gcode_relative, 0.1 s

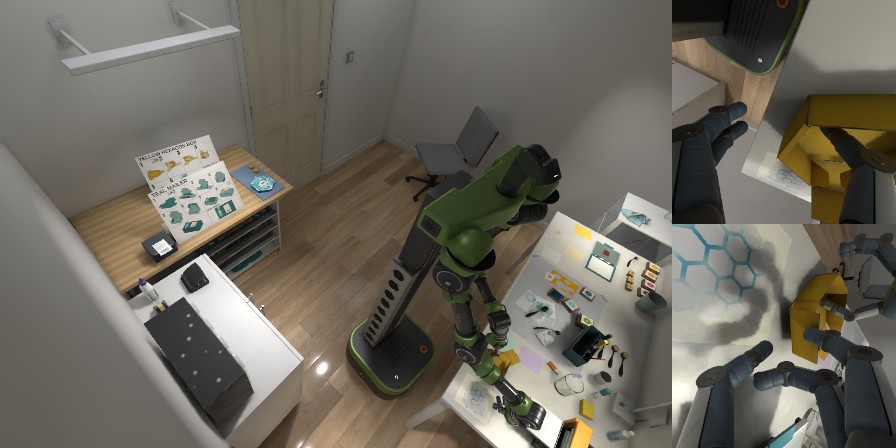R 506 -38 811, -45 56 -69, -43 55 72, 9, tips 0 -21 145, 12 29 147, -12 -20 110. L 344 70 790, -8 -33 -94, 89 39 -22, 80, tips 0 49 146, 12 -48 147, -12 -48 147. Base. Camera 182 -910 2278, -44 48 -76, 65 75 10

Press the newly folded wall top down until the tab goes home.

T1 G91 G1 X-6.8 Y8.5 Z-0.2 A0.0 B0.0 C0.0 S9.0
T2 G91 G1 X0.0 Y0.0 Z0.0 A0.0 B0.0 C0.0 S86.4
